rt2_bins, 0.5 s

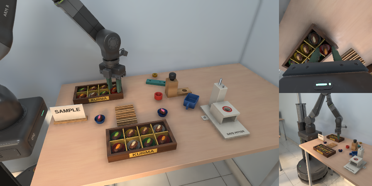R 480 134 846, 0 0 -100, 75 -67 0, 41. Base. Camera 475 -540 1286, 15 80 -58, 98 -20 -2

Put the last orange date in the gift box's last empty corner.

0 128 128 127 128 128 128 133 128 128 128
